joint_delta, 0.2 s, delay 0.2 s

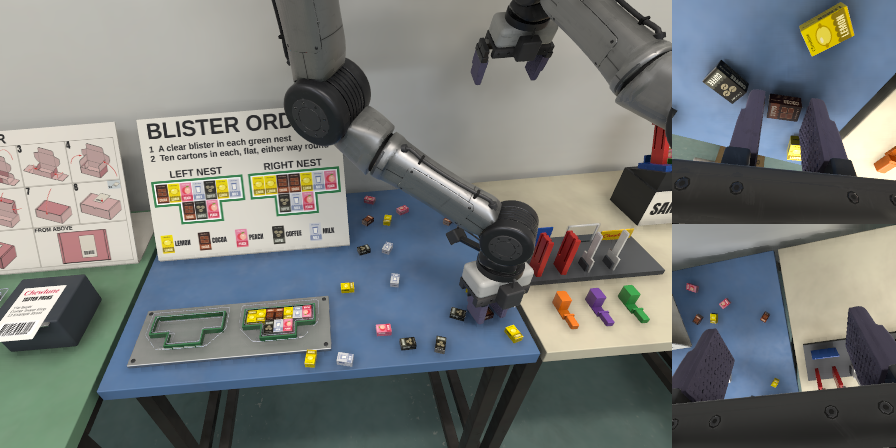R joints -24 3 -23 138 -15 -94 17, 269 -135 323, 37 0 -93, 0 -100 0, 94. L joints 12 -1 -124 71 11 -66 -47, -40 -45 24, 0 0 -100, 22 -97 0, 32. Torso joints 671. Base. Camera -456 207 576, 78 0 -63, -6 -100 -6

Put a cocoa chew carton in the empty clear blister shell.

L495496500481500513498500 B500500500
